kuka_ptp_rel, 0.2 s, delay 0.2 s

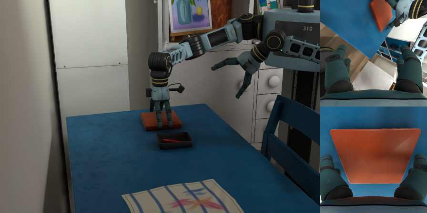R joints 69 38 -61 56 -112 93 148, 596 -347 16, 0 0 -100, 71 70 0, 112, tips 18 -90 117, 19 89 117, -19 89 117, -19 -87 118. L joints 78 18 -73 98 -97 59 -4, 453 -144 162, 11 -70 -70, 12 -69 71, 112, tips 19 66 131, 19 -66 131, -19 -66 131, -19 66 131. Torso joints 572. Camera 1789 467 570, -78 -53 -33, -56 83 -2

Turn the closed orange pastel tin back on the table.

R: PTP_REL {A1 1.76, A2 0.59, A3 0.42, A4 1.35, A5 0.43, A6 2.49, A7 0.60}
R: SET_thumb({thumb_x 0.0, thumb_y -1.3, thumb_z -1.1})
R: SET_index({index_x 0.0, index_y 1.1, index_z -0.5})
R: SET_ring({ring_x 0.0, ring_y -1.0, ring_z -0.3})
L: PTP_REL {A1 -0.01, A2 0.04, A3 0.00, A4 0.07, A5 -0.03, A6 -0.01, A7 0.04}
